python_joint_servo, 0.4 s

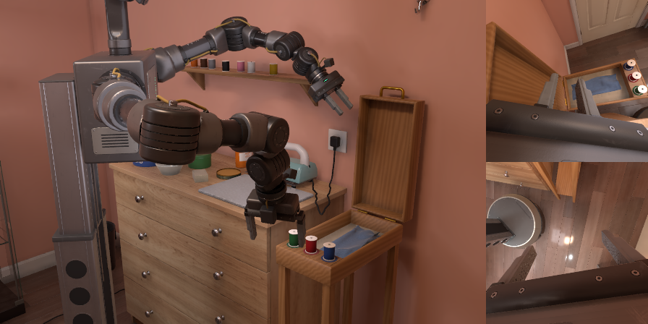R joints 90 71 -100 116 -65 1 71, 442 -395 1007, 13 25 -96, 89 -45 0, 110. L joints 112 25 -116 82 -30 7 -101, 732 96 1216, 53 -51 -68, -85 -32 -42, 30. Torso joints 839. Base. Camera 288 -1469 1519, 7 96 -29, 100 -8 -2
right.servo_j([1.570, 1.241, -1.742, 2.029, -1.143, 0.014, 1.244])
right.gripper.move(0.110)
left.servo_j([1.957, 0.433, -2.026, 1.427, -0.529, 0.128, -1.766])
left.gripper.move(0.030)
torso.move(0.839)
base.move(0.000, 0.000, 0.000)

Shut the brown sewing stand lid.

right.servo_j([1.569, 1.241, -1.742, 2.026, -1.142, 0.016, 1.241])
left.servo_j([1.949, 0.500, -2.012, 1.291, -0.395, 0.004, -1.878])
